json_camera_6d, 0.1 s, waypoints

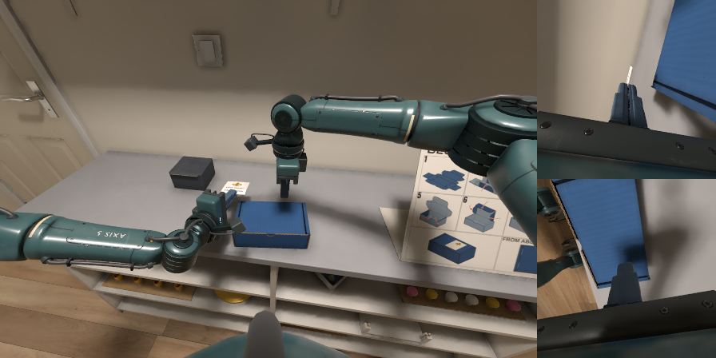R 42 35 522, 0 79 62, 2 -62 79, 0. L -101 44 547, 30 -43 85, -2 89 46, 0. Base. Camera 485, 0 -79 -62
{"right": {"position": [0.042, 0.035, 0.522], "rotation": [-1.000, -0.017, 0.018, 0.024, -0.616, 0.787], "gripper": 0.000}, "left": {"position": [-0.101, 0.044, 0.547], "rotation": [0.954, 0.156, -0.256, -0.022, 0.889, 0.457], "gripper": 0.000}, "base": [0.000, 0.000, 0.000]}

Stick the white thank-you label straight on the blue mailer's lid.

{"right": {"position": [0.042, 0.036, 0.522], "rotation": [-1.000, -0.015, 0.018, 0.024, -0.618, 0.786], "gripper": 0.000}, "left": {"position": [-0.031, 0.066, 0.517], "rotation": [0.957, 0.147, -0.249, -0.018, 0.890, 0.455], "gripper": 0.000}, "base": [0.000, 0.001, 0.000]}
